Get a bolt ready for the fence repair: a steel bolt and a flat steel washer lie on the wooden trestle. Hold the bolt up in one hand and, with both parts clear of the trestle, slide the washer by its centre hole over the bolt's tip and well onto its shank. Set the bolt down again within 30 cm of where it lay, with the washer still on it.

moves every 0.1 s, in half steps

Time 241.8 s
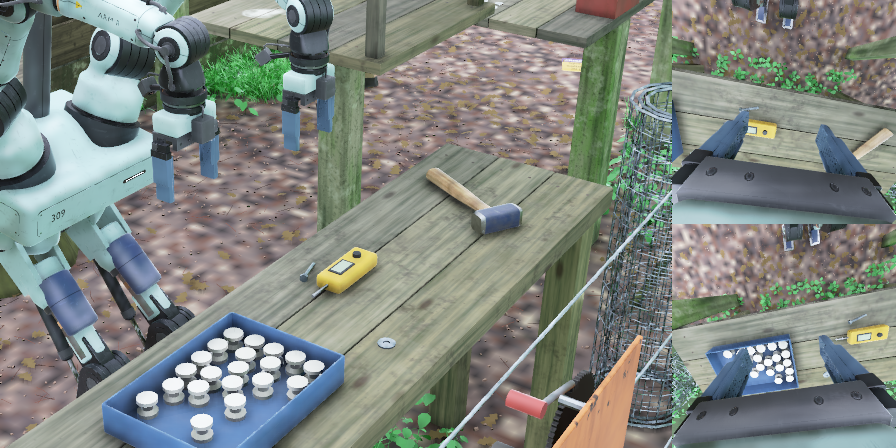C528 R448695639500600500555500583094e382626673 L493705712500600500555500584094e449628769

hold
R502494499 L502494499
R502478499e501480497 L502478499e499478498
R504458498e500458496 L504458498e501456497
R504438498499500498500e499436494 L505438496499500498500e502434499
R505432496e499428494 L505432496e504426498
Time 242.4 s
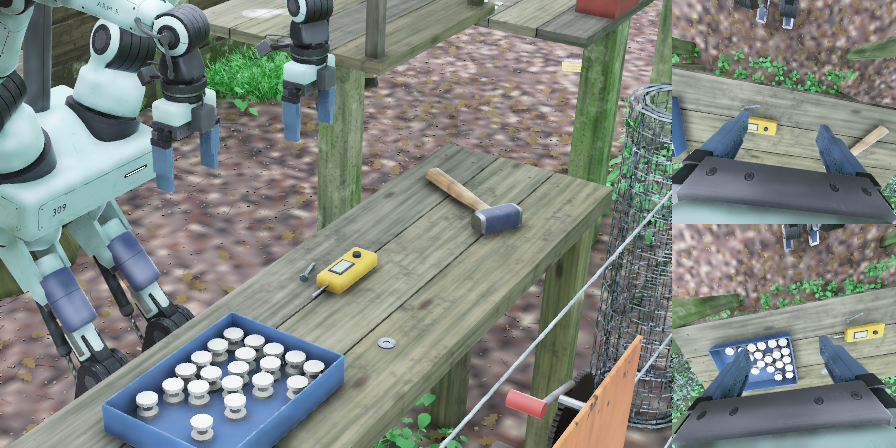C528 R448690639500600500555500583094e382621672 L494701712500600500555500584094e449622769

R503434496e499426494 L504434498e506424499
R502440499e500426491 L502440499e508424498
R498452501e499424489 L499452503e510424497
R496470502501500502500e499428489 L497470504501500502500e512430497
R495488503e500454491 L495488503
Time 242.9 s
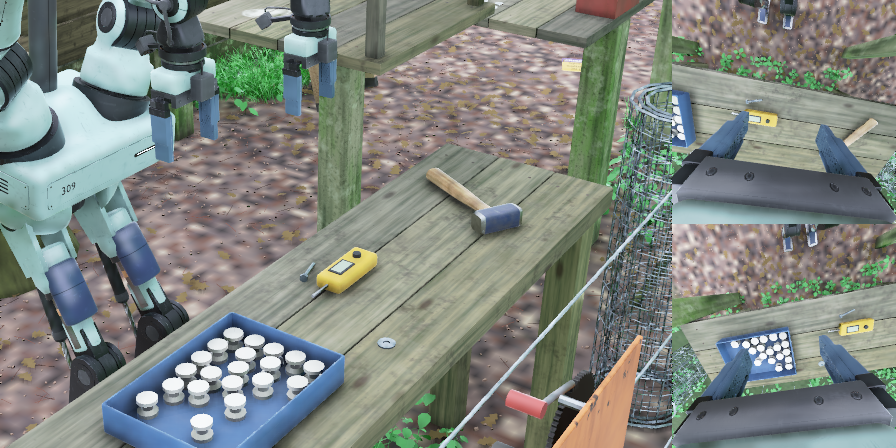C528 R449677639501600500555500583094e382606671 L494688712501600500555500584094e450607769

L495500503
hold
hold
hold
hold
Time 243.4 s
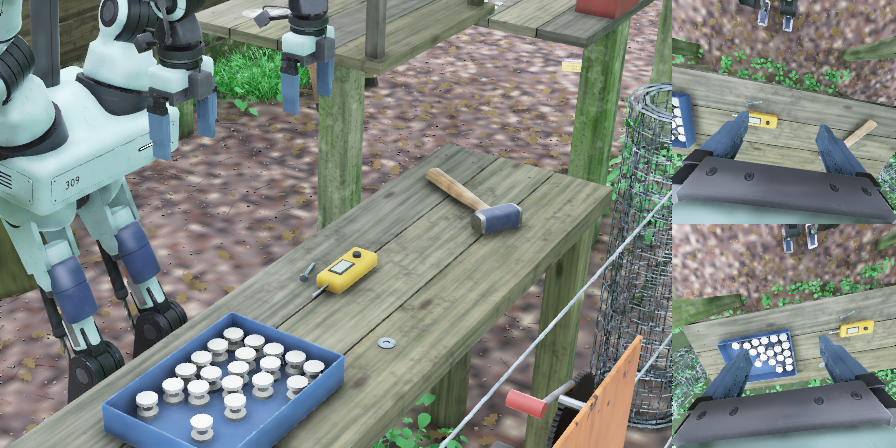C528 R448677639500600500555500583094e381603670 L493688713500600500555500584094e451604769

R507502496 L502504495500504500460
R510506497499500498500 L501510493502508499460
R518514496497498495500 L497524486501516497460
R527522491495498489500 L499538476502526495480
R540530487491498486500 L499552467503536492500
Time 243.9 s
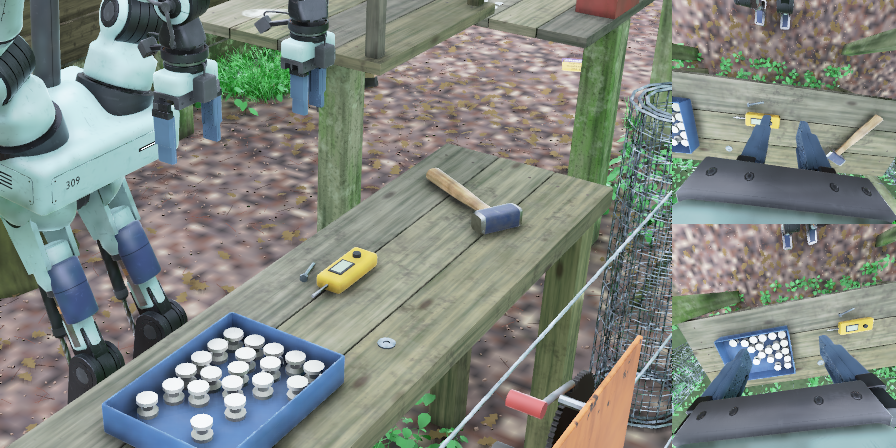C528 R451679638503600499555500584094e383604670 L493691710501600500561499579034e452605767

R550538484489498483500 L499562461503542492500
R562544481488496479500 L497566457503546492500
R570552479489496477500 L499568456503546492500
R574554477488496475500 L499570456502548490500
R575556477486496476500 L499570456502548490500
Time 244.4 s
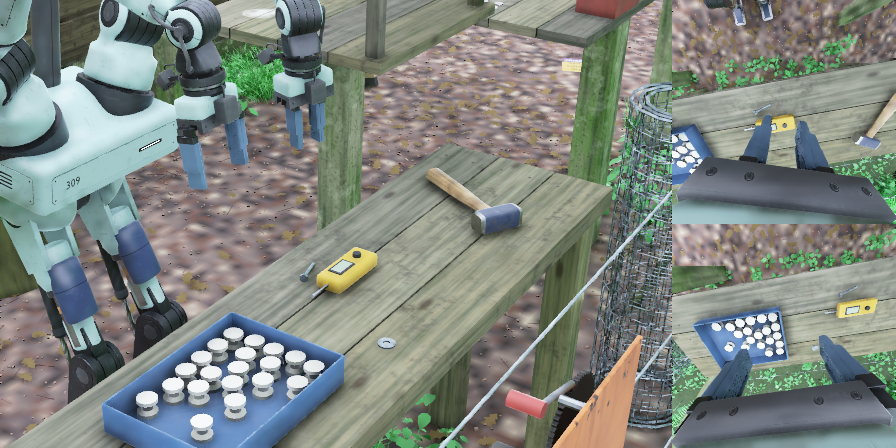C528 R463688634516598491553499585094e388607668 L493704702507600501582493557034e455611758

R575556477485494474500 L498570454502548490500
R576556478485494474500 L498570454504548489500
R576556478485496474500 L498570454504548489500
R575554477485496474500 L498570454504548489500
R575554477485496474500 L498570454503546492500
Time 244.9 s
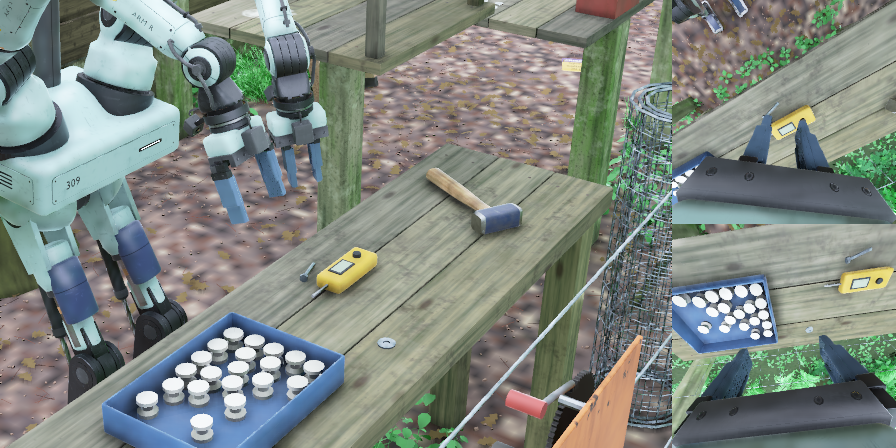C528 R476699630532593483550499587094e396613666 L493717694514599500595487529034e458618749

R576552478486496476500 L498570454503546492500
R576554478488496475500 L498570454503546492500
R575552477488496475500 L499570456502546490500
R569550477486496476500 L499574456502546490500
R564544480487496478500 L498580459502544490500
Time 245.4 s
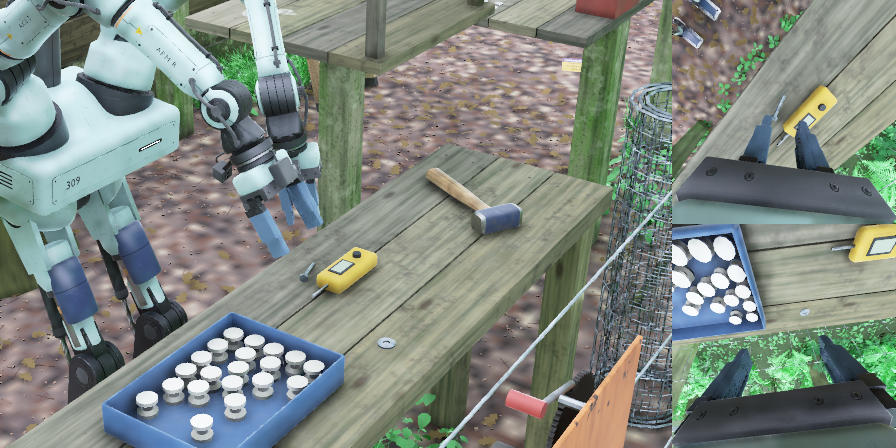C528 R493711625549583475547499588094e406622665 L492733684520598496598480493034e460627739

R556538486489496481500 L498586463503538492500
R543530488490496485500 L499586470502530495500
R531522491495498489500 L498572479500520496500
R519514493496498493500 L498552487501512497500
R512508497 L499530494
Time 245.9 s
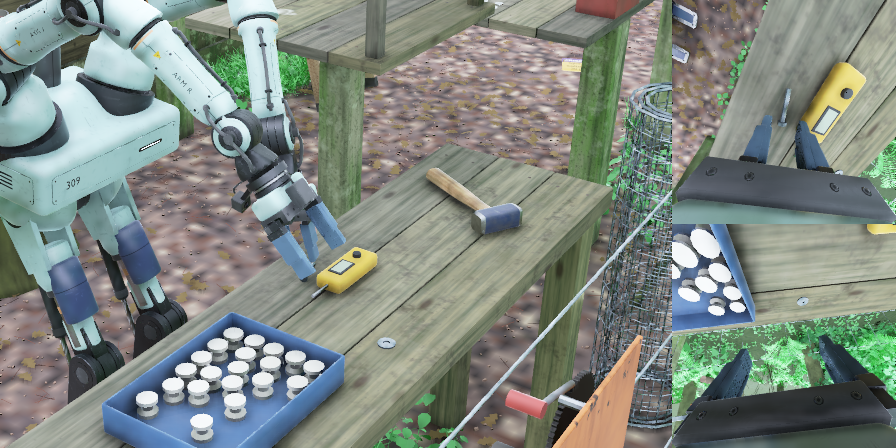C528 R502717623558576472545499589094e412628665 L492749678523597494593476474034e461638731

L498514496500504500500
hold
L500500500
hold
hold
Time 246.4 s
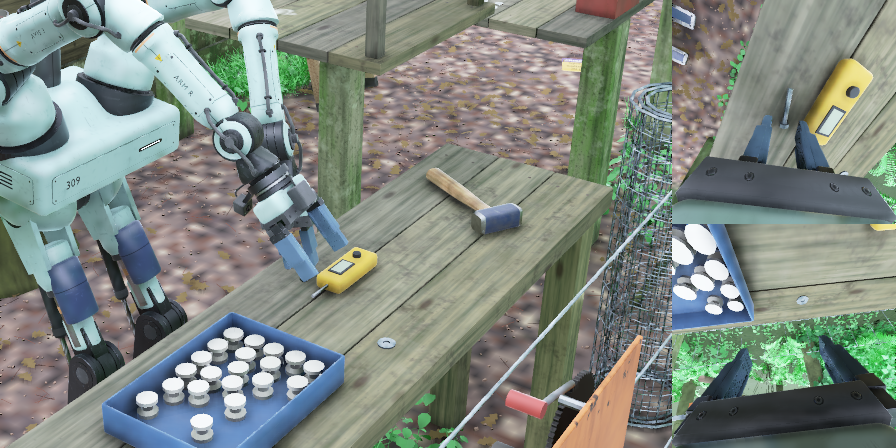C528 R503717622559576472544499590094e413629665 L492751678523597493593476472034e462639731

L500506496500500500489
L502516490
L501524484
L502530481
L502528481
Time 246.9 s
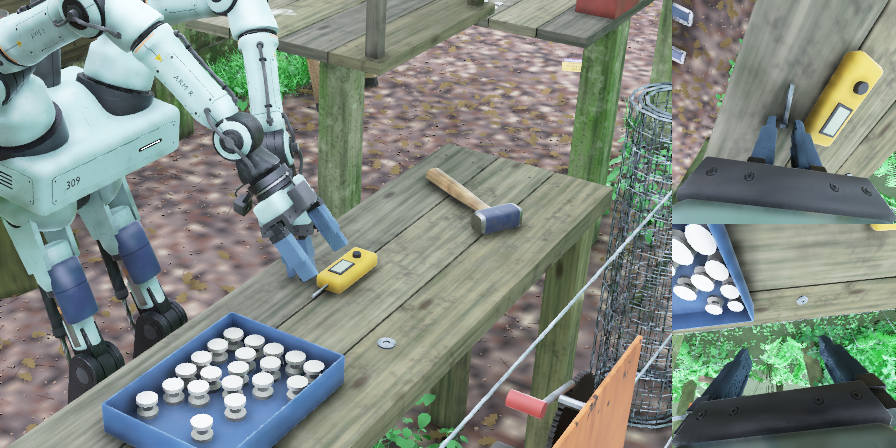C528 R502717622559576472544499590094e413629665 L492754675523597493593476472023e462643729

L501526484
L501518488
hold
L500510496499500498477
hold
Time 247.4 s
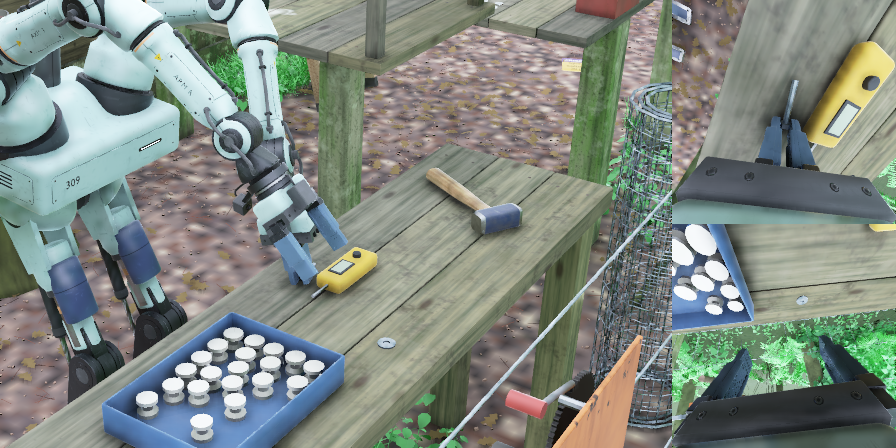C528 R502717623559576472544499590094e413629665 L492756674523597493593476472013e462646727

hold
L502506499
L502504499
L502496499500498500500
L502482499501496502500
L502458504502488504500
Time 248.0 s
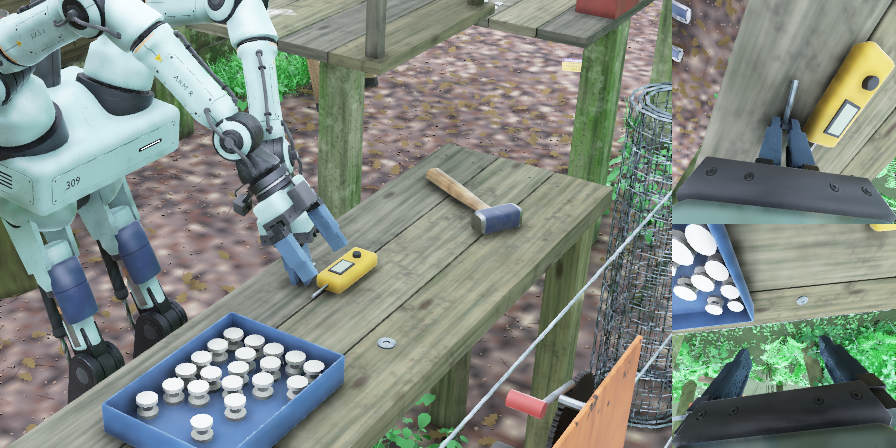C528 R502717622559576472544499590094e413629665 L492756674523597494593476473013e461646727

R500498500 L504440507503480505500
L505444515504468507500
L510458520504460509500
L511470522505454511500
L511476523506452513500
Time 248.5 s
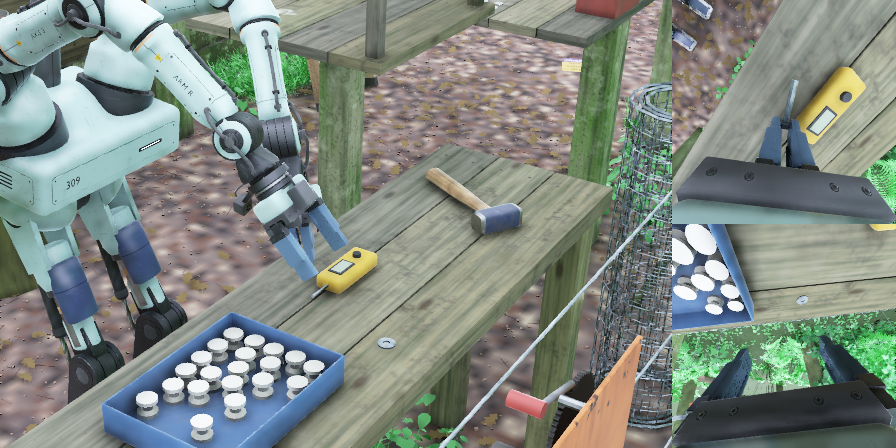C528 R502717622559576472544499590094e413629665 L494746676519598500598481493013e462641730

L511478523504452513500
R502502499500500500460 L512480525504452513500
R509506500499500498460 L511480523505452511500
R521516501498500496467 L511480523505452511500
R542530504497500495500 L511480523505452511500
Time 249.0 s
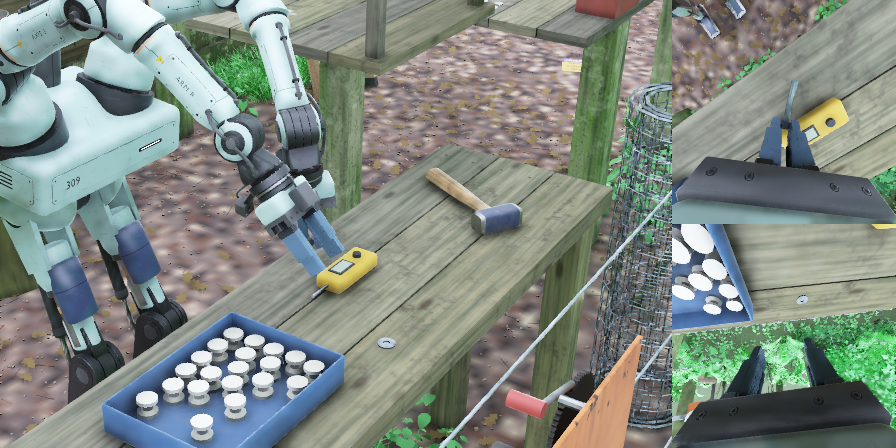C528 R503717622559576472544499590054e414630665 L496742681510599508597489522013e464641732

R563546507496500493500 L511480523506452513500
R585564510494498492500 L511480523506452513500
R596576511493498490500 L511480522506452513500
R598584510493498490500 L509480522506452513500
R591588509495498489500 L509478522505452511500
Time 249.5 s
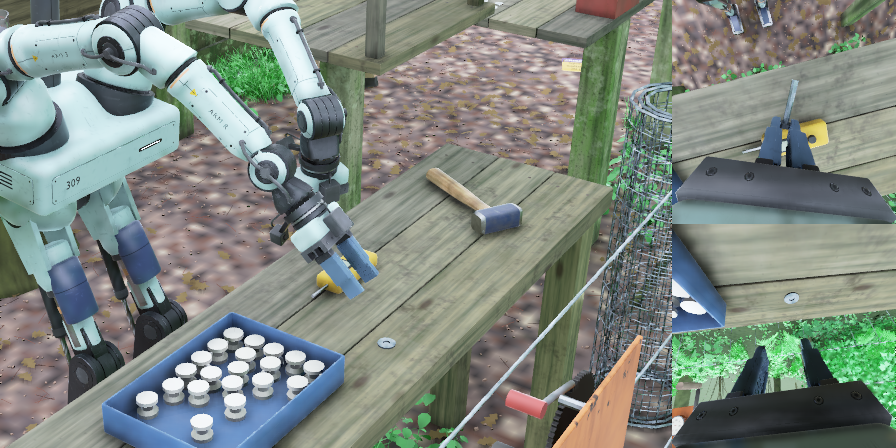C528 R520730624563571469543500590046e425648668 L498738686497599513583495556013e466643733

R571590508496498491500 L511478522505452511500
R549590505496500493500 L511478522505452511500
R529574504497500495500 L511478522506452513500
R516554501 L510480520506452513500
R506530499 L509480518505456511500
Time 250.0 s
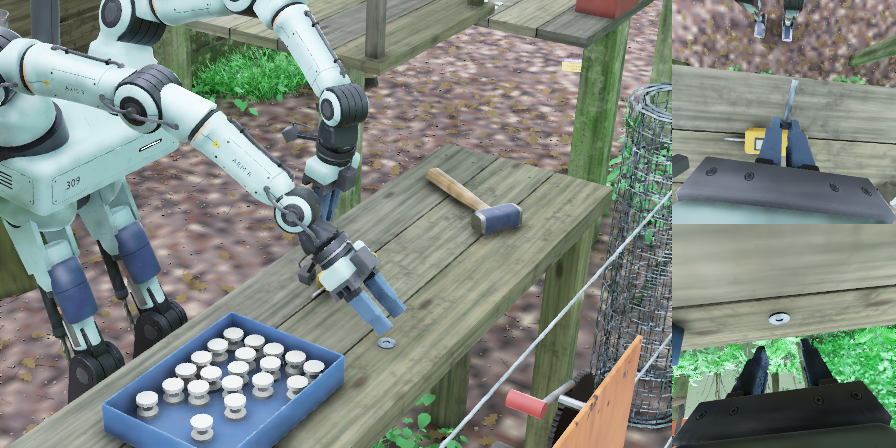C528 R530746625567567468543500590046e430671670 L500734690484598514559498580013e468644736

L508482516504462509500
L506486513504470507500
R500502500 L504490509503480505500
L503496505502488504500
hold
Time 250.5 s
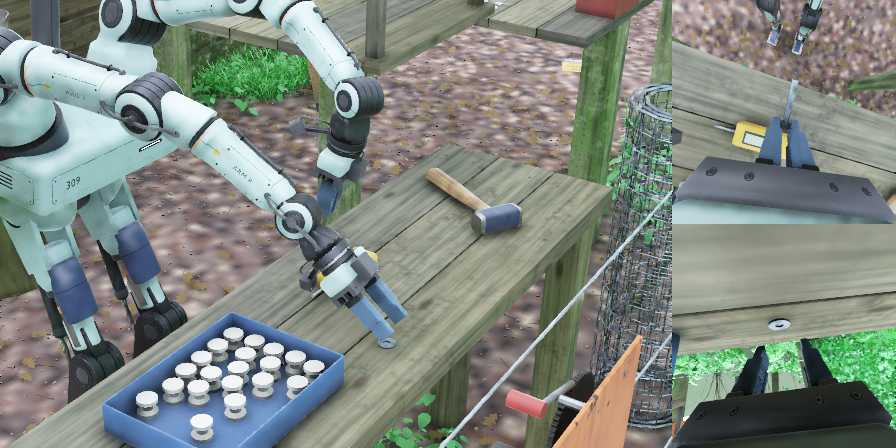C528 R530748625567567468543500590046e430674670 L501731692476596512542499591013e470645737

hold
L500500500
hold
hold
R498508501501502502500
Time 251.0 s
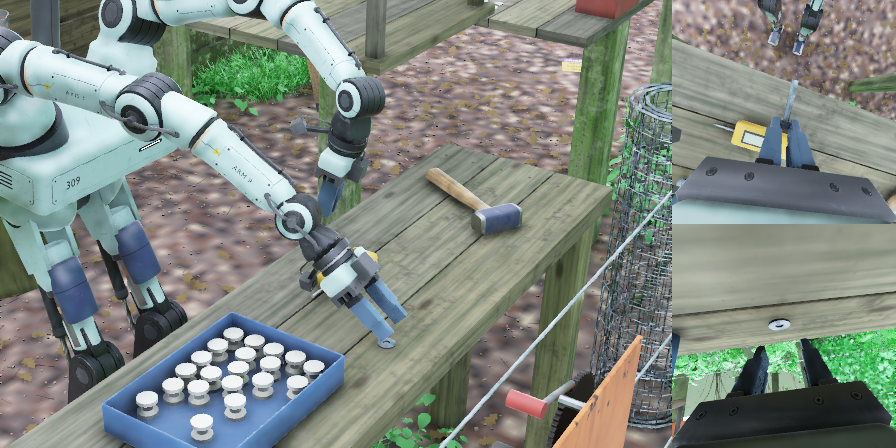C528 R530748625567567468543500590046e430674670 L501731693476596512541499591013e470645737

R496518502502502504500
R495528504503502505500
R495532503
R496532502502502504500
R498526501
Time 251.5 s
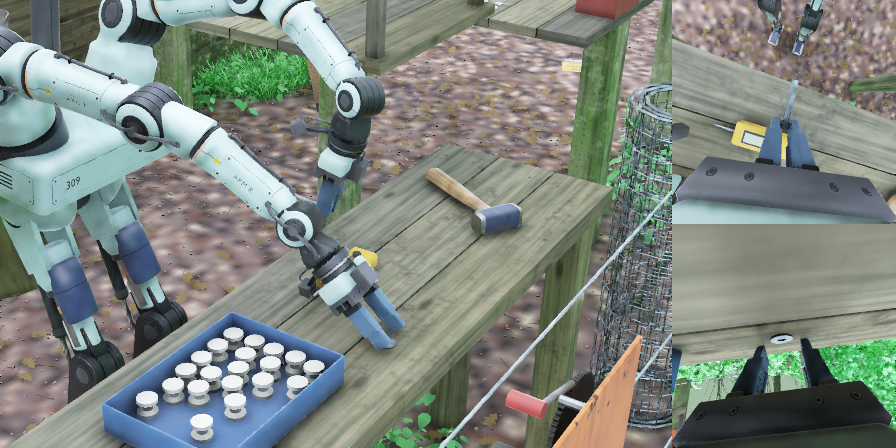C528 R529754625565569468544500590046e430678671 L501731692476596512541499591013e470645737

hold
hold
hold
R502504499500500500460
R502504499500500500460
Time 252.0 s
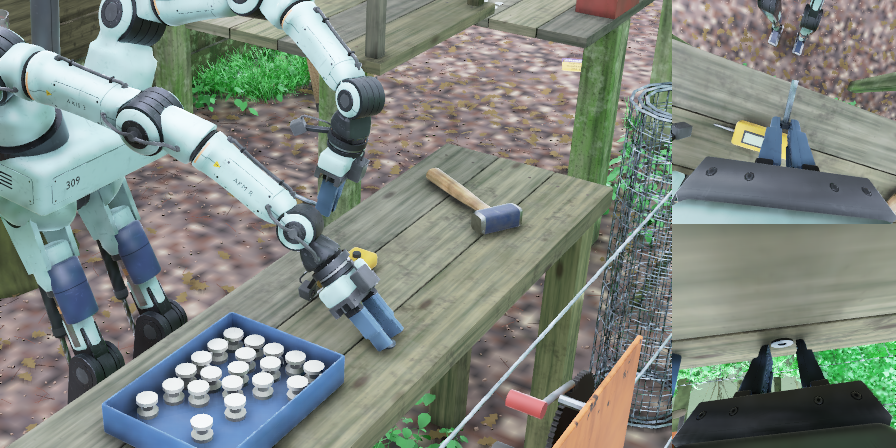C528 R529755626564570468544500590027e430681671 L501731693476596512541499591013e470645737

R500504500500500500465
R500504500
hold
R500498500
R498488501
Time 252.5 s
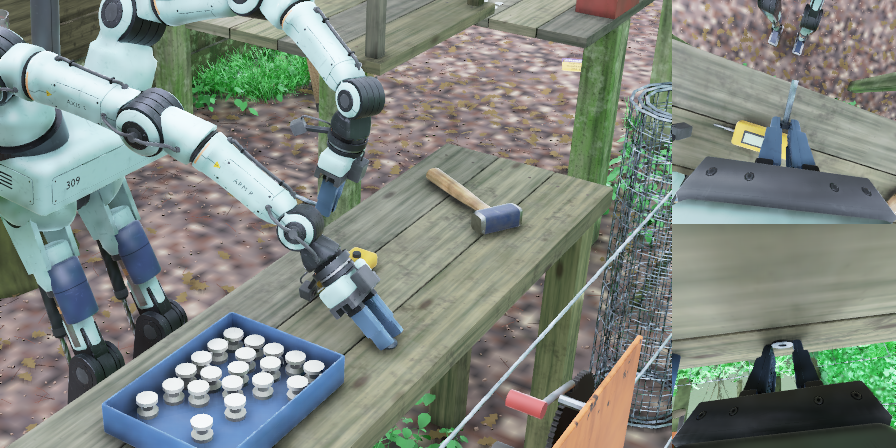C528 R530755625564570468544500590027e430681671 L501731693476596512541499591013e470645737

R496470502502500499500
R494452505
R485446510505502496500
R471452514508502494500
R469464515508504494500
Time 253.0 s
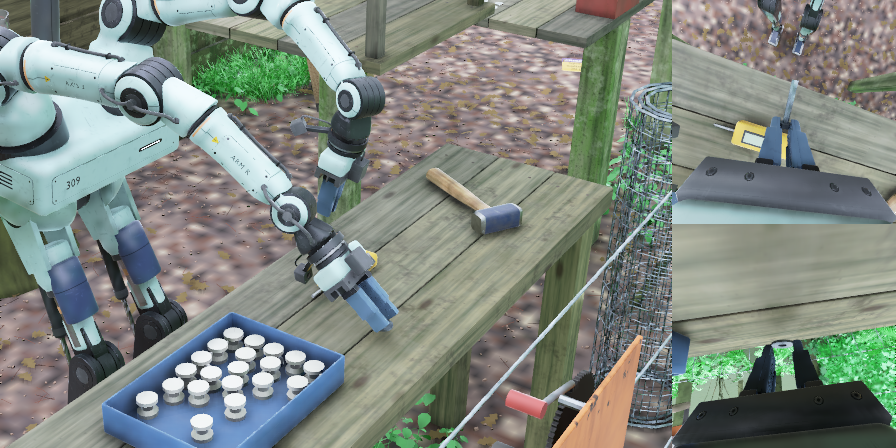C528 R528747627566569469545497589027e430667671 L501731692476596512541499591013e470645737

R472476511506502495500
R484488508505502497500
hold
hold
R500500500500500500500
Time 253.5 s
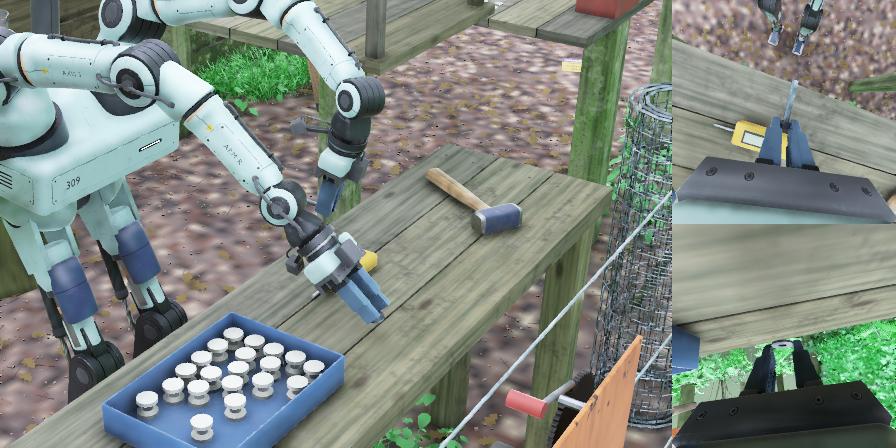C528 R524744628567568471546493589027e429660670 L501731692476596512541499591013e470645737

hold
hold
R495498503502502499500 L499500498498496501500
R489496505505502496500 L497500495499492503500
R477490511512506492500 L494502487499484503500
R466486517517508489500 L491504482498476505500
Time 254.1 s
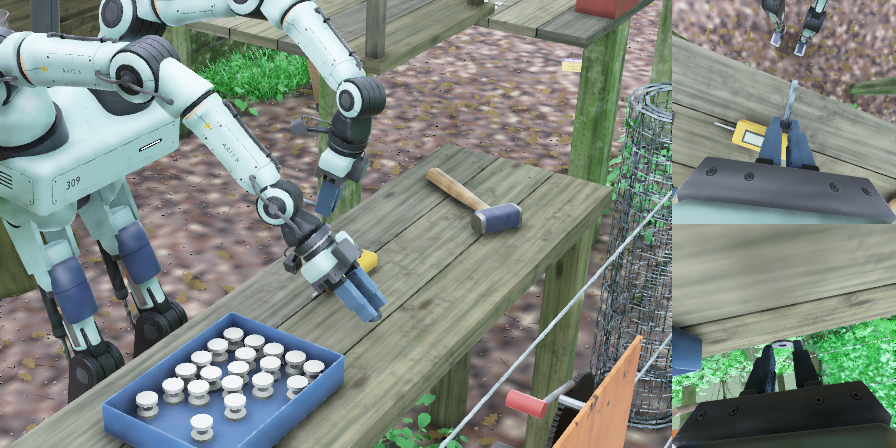C528 R522743629568568471547490588027e429657670 L501731692475596510538500593013e470646737

R453480523524512486500 L488506475499466507500
R442478528530516483500 L486506471497460508500
R435474532534518479500 L484508468496456511500
R433472531536518478500 L483508466496454511500
R433472531536518478500e451444464 L485506465496452511500
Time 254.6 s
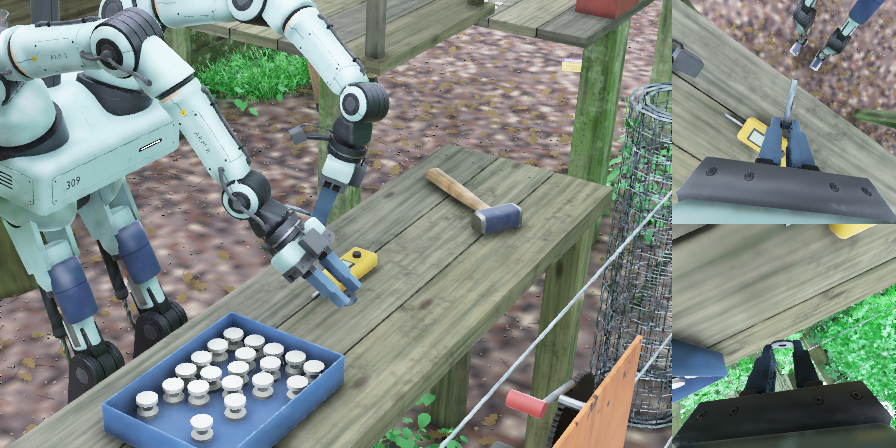C528 R513739634572565476553470580027e422645666 L499732687469595502515502599013e471649737

R433472531534518479500 L487506464498452510500
R433472532534518479500 L487506464497452508500
R433472532536518478500 L485508465498454510500
R432474529536518478500 L485508465495454509500
R433472531536518478500 L487506464496454511500
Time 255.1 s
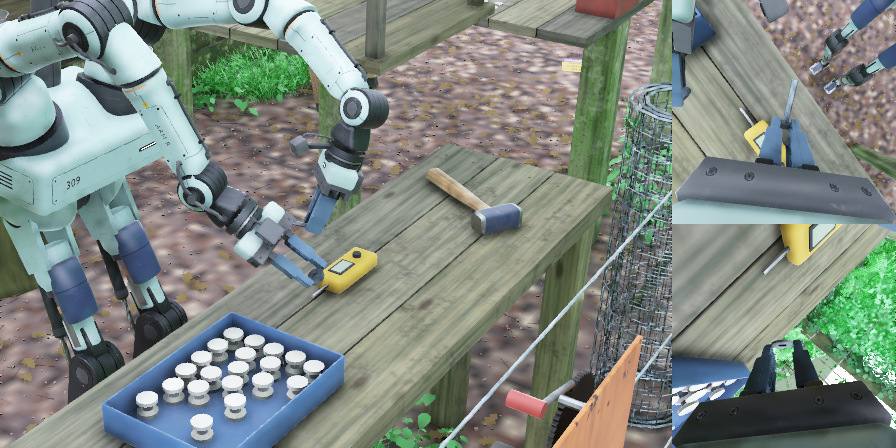C528 R499734640579558482555444562027e412636659 L496734680464593489481504598013e471650737

R433472531534518479500 L488506466496452511500
R433470531534518479500 L488506466496452511500
R432472529534518479500 L488508466496452511500
R434472528534516479500 L490506465497454508500e504492509
R440476527532516480500 L491506469497458508500
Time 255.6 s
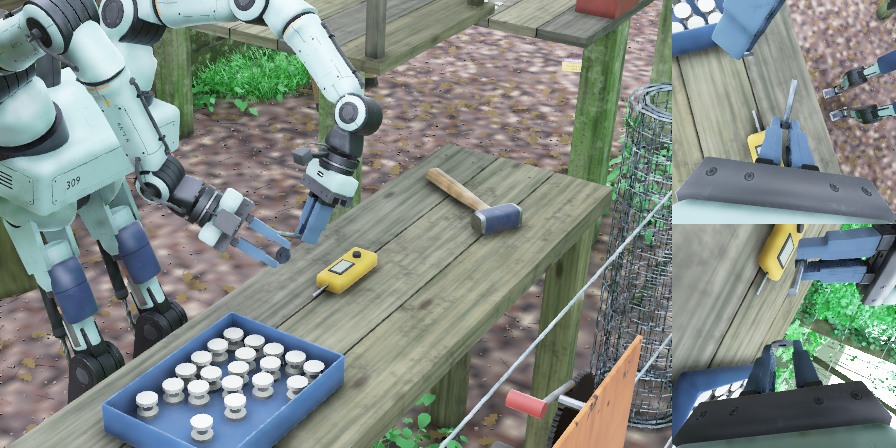C528 R485728646585550484552424538027e401631652 L493735672463589475450504586013e471648738

R449478523527514482500 L493504472497464508500
R461484517521510488500 L494504478498472505500
R474488510514506491500 L495502485497482504500
L496500491499490503500
hold
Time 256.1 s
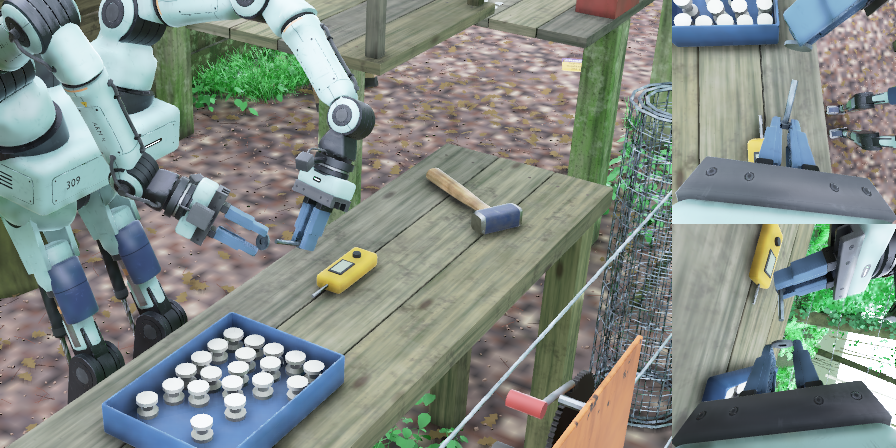C528 R476724650589544485546414521027e396630649 L492736668466588466432502573013e472647739

R498500501
hold
hold
R501500502
R502502504
R503502505
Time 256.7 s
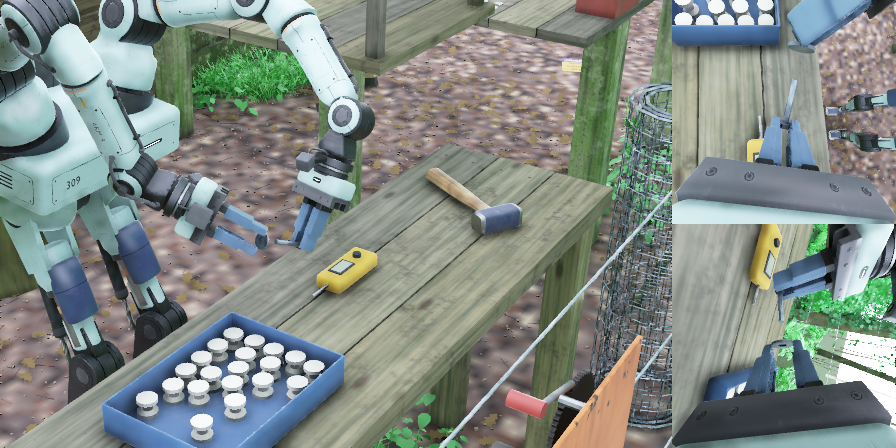C528 R476724650589543485546413521027e396630649 L492736667466587465431502573013e472647739

R506504508
R507504510
R510504511
R509504509
R509506509
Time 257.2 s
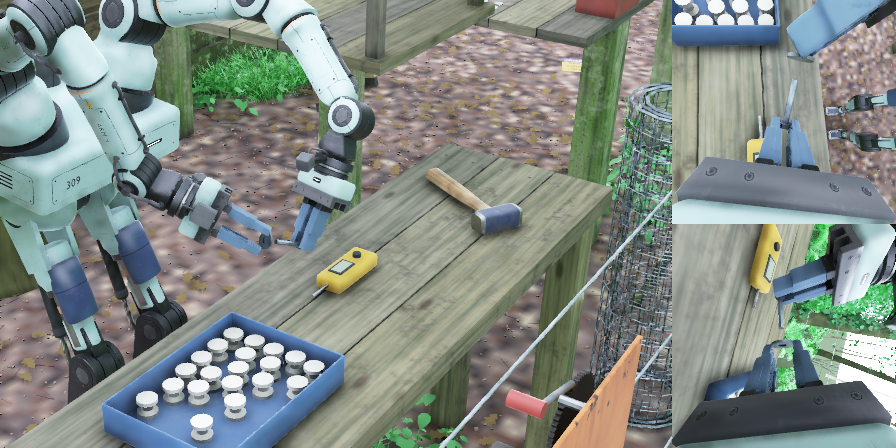C528 R477725652589543485546413521027e397631649 L492736667466587465431502573013e472647739

R509506509
R509506509
R511504508
R511506508
R511506508
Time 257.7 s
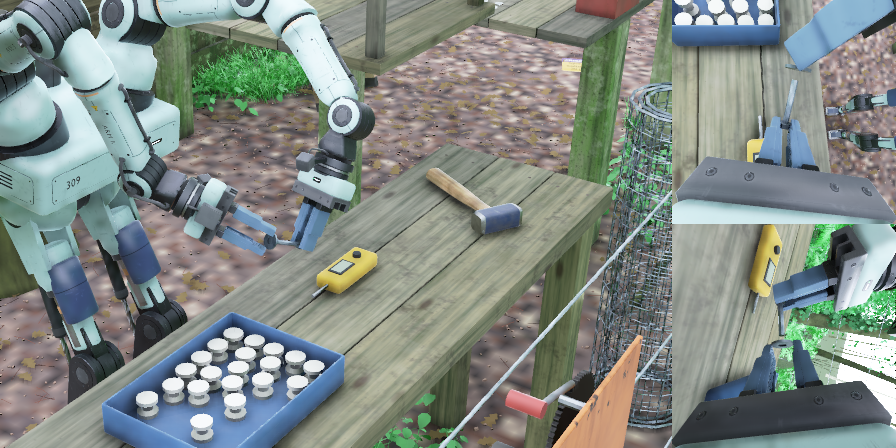C528 R479726654589543485546413521027e399632650 L492736667466587465431502573013e472647739

R509506509
R509506509
R509506509
R511506508
R511506508
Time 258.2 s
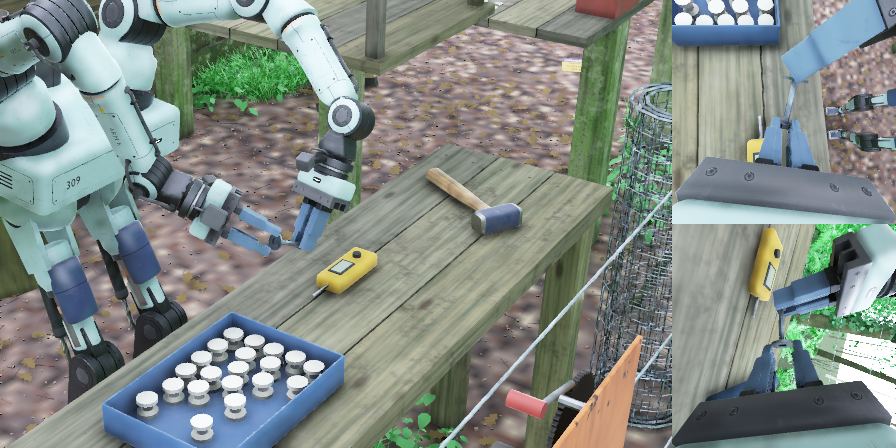C528 R481727656589543485546413521027e401634650 L492736667466587465431502573013e472647739

R511506508
R509506509
R508504507
R507504505
R504502505
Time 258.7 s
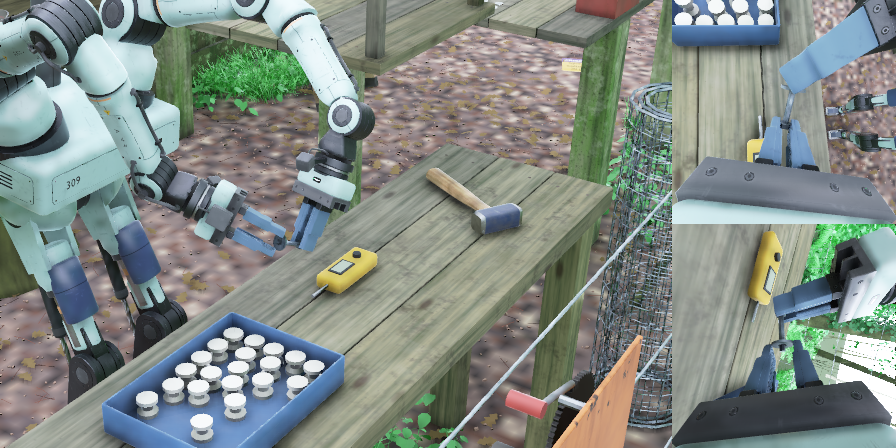C528 R483728657589543485546413521027e403635651 L492736667466587465431502573013e472647739

hold
hold
hold
R507504505
R514508511
R522514518
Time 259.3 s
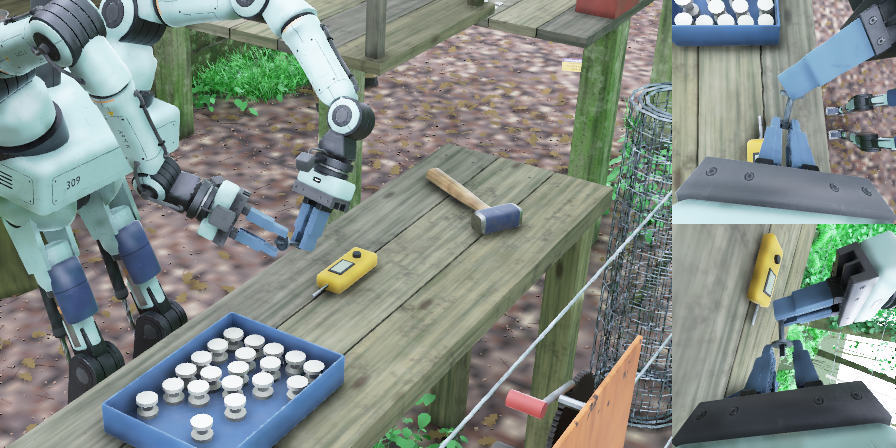C528 R484729658589543485546413521027e404636651 L492736667466587465431502573013e472647739

R526516521
R527516523
R523514520500500500518
hold
hold
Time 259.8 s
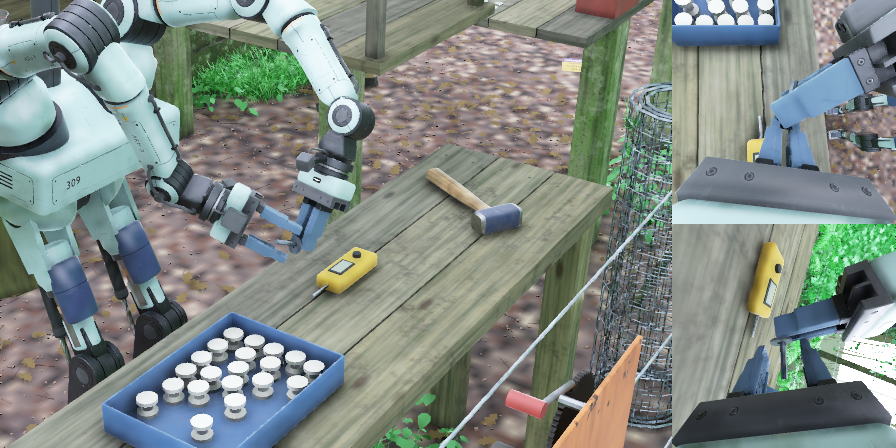C528 R489732662589543485546413521045e409639653 L492736667466587465431502573013e472647739

hold
L501500502
R493496495 L507504505501500497500
R484490486 L512510510503500496500
R465480470 L511520514509500491500
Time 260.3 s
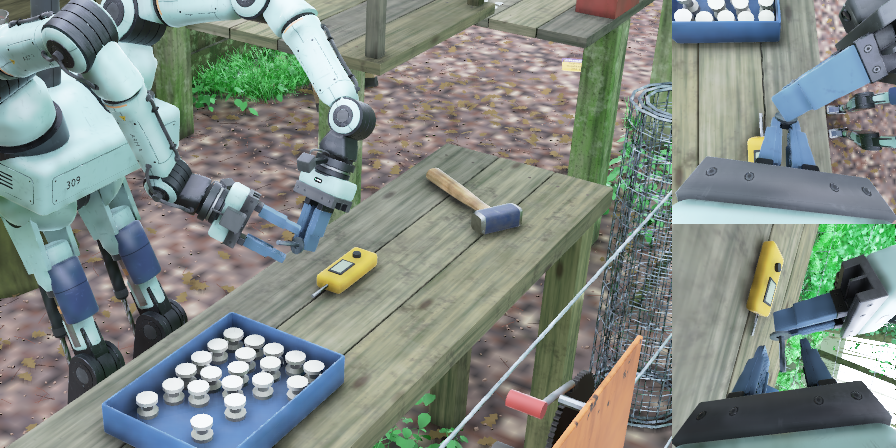C528 R487731661589543485545413521045e408639653 L493737668467588466431502573013e472647739

R447470455e452460483 L506528513515500486500
R425460441 L491534504521500479500
R411452432500500500540 L478536495527500473500
R401448428500500500540 L470538488530500470500
R396448428500500500532 L467538487530500470500
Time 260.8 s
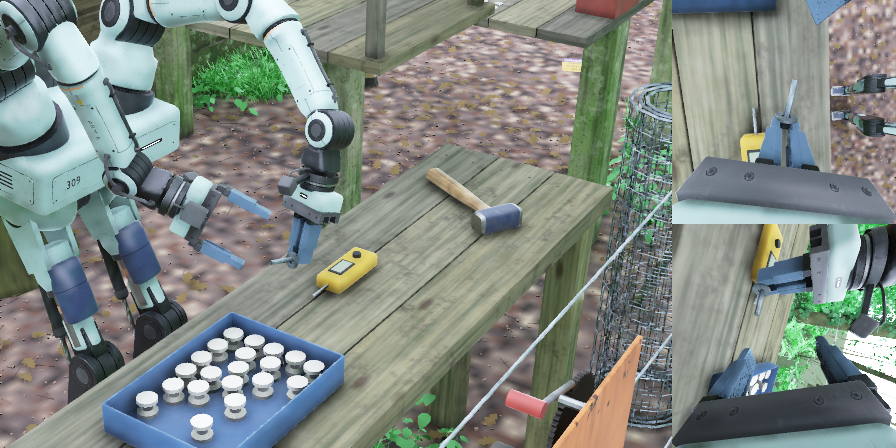C528 R471722649589543485546413521094e395629649 L490744668481596481432501573013e466646731

R403452434 L472538489526500472500
R415458444 L478540491524500475500
R437468457 L484542494518500482500
R457478472 L489540496512500488500
R477488485 L496536500
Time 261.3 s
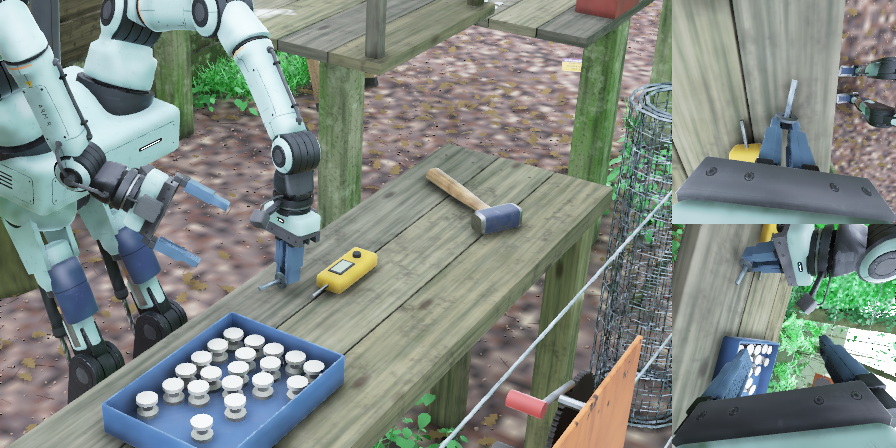C528 R457715639589543485546413521094e379620648 L486752667495600495432500573013e456648720

L500528500505500496500
L500518500
hold
R499500498
hold
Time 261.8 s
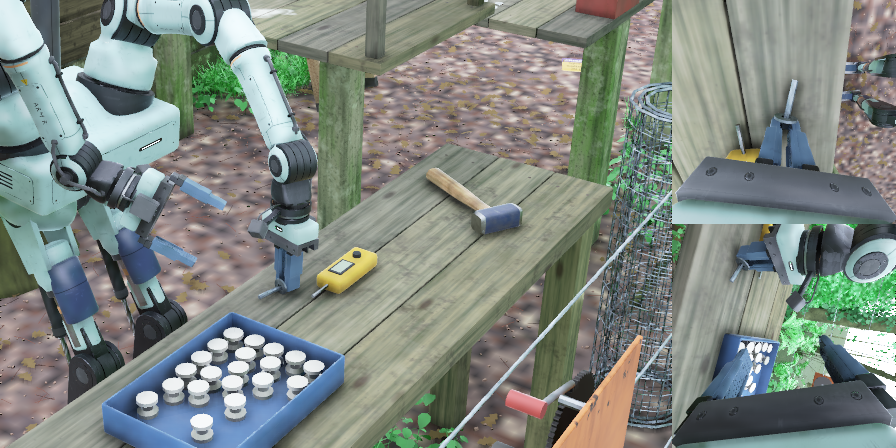C528 R456715638589543485546413521094e377619648 L486755667497600497432500573013e455651718

hold
hold
L500502500500500500521
hold
hold
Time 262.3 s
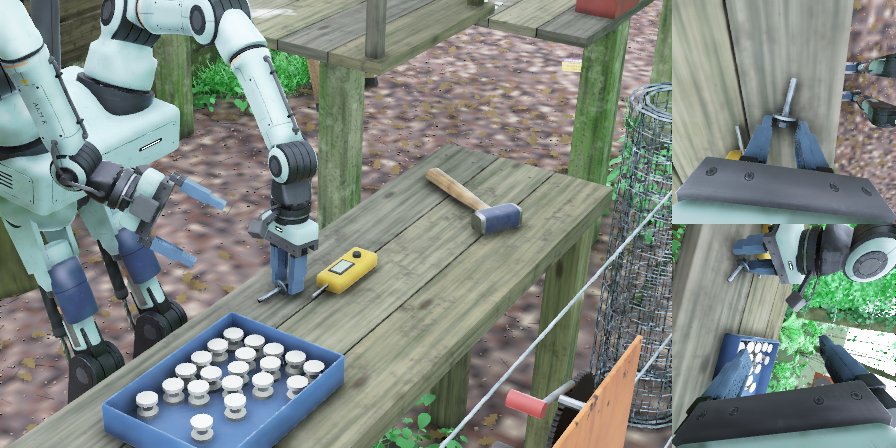C528 R456715638589543485546413521094e377619648 L486755667496600497432500573034e455651718

hold
L500498500
L500490500
L504478503
L507458505
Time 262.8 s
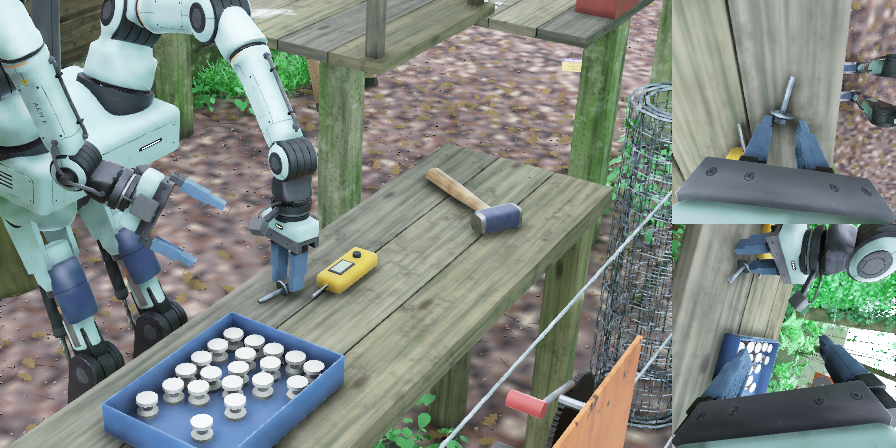C528 R456715638589543485546413521094e377619648 L486753667497600497432500573034e454650719

L511438513500500500540
L510414520500500500540
L511398528500500500540
L509398531500500500520
L508408530
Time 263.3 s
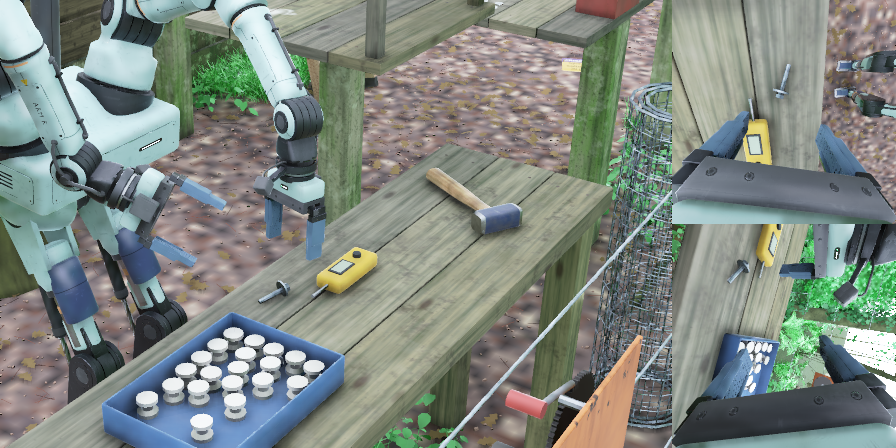C528 R456715638589543485546413521094e377619648 L488736672497600496432501573094e454637724

L505432524
L503454516
L503476510
L500488504
hold
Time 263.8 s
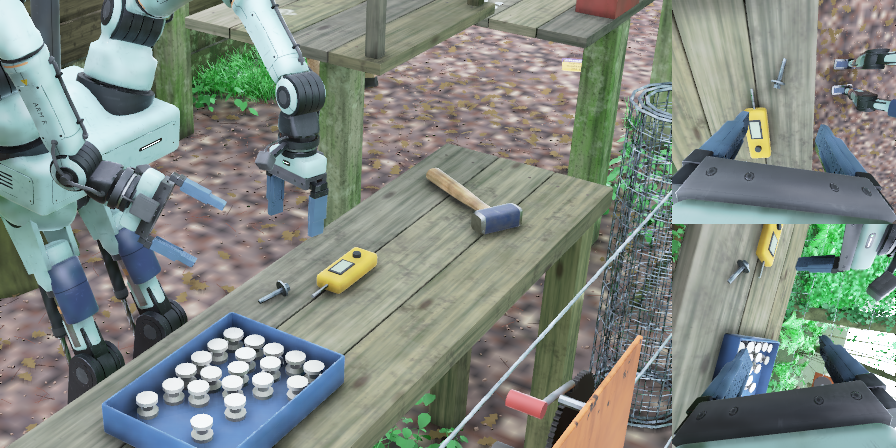C528 R456715638589543485546413521094e377619648 L489728674497600496432500573094e453630728

hold
hold
hold
hold
hold
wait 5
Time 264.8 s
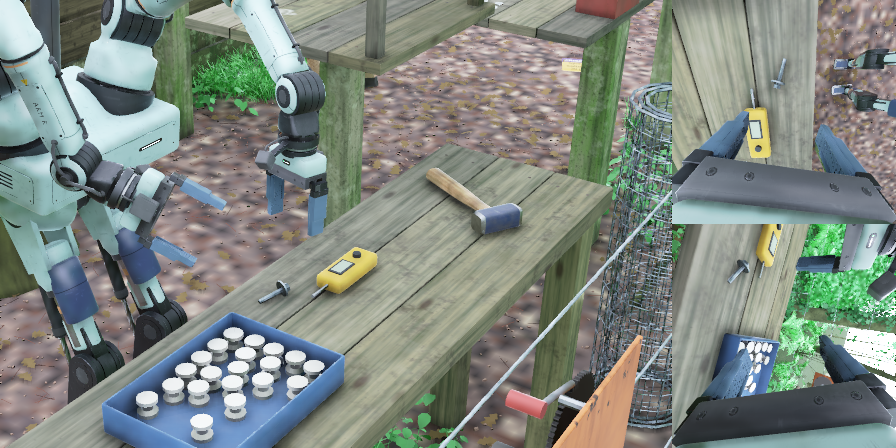C528 R456715638589543485546413521094e377619648 L489728674497600496432500573094e453630728

hold
hold
hold
hold
hold
